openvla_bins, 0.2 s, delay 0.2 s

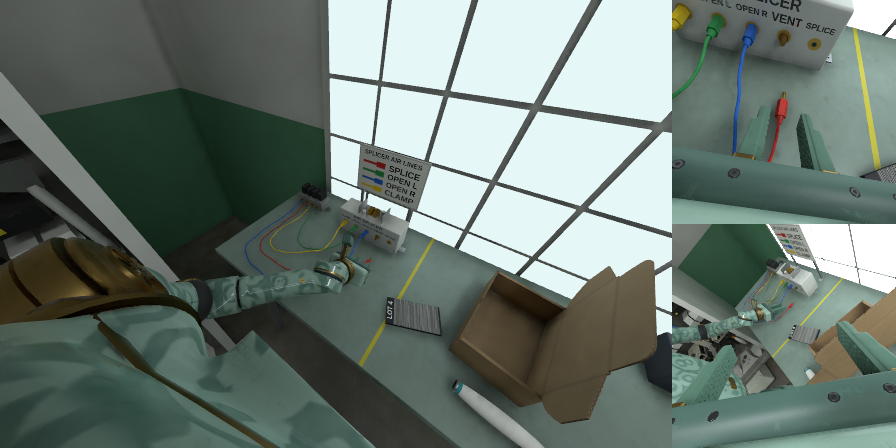R 459 80 160, -50 -13 86, 86 1 50, 110. L 81 124 716, 49 -2 87, 80 42 -44, 30. Base. Head 37 43. Camera 637, 0 -73 -69

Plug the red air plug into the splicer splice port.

128 128 128 128 128 128 255 133 131 141 128 128 129 70 128 128 128 128 128
